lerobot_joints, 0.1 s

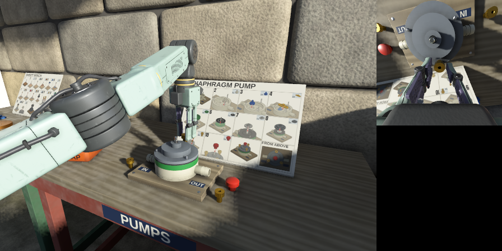R joints 31 110 -92 41 -76 104 21, 884 -109 125, 0 0 -100, 17 99 0, 33. Torso joints 560. Base. Camera 322 -442 372, 82 47 -33, 49 -87 -1
{"j1.pos": 30.7, "j2.pos": 109.7, "j3.pos": -92.0, "j4.pos": 40.6, "j5.pos": -75.6, "j6.pos": 103.5, "j7.pos": 21.0, "grip.pos": 27, "t1.pos": 559.8, "forward.pos": 0.0, "left.pos": 0.0, "turn_left.pos": 0.0}

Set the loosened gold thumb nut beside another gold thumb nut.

{"j1.pos": 30.7, "j2.pos": 109.6, "j3.pos": -92.0, "j4.pos": 40.7, "j5.pos": -75.6, "j6.pos": 103.6, "j7.pos": 20.0, "grip.pos": 14, "t1.pos": 559.8, "forward.pos": -0.1, "left.pos": -0.1, "turn_left.pos": 0.0}
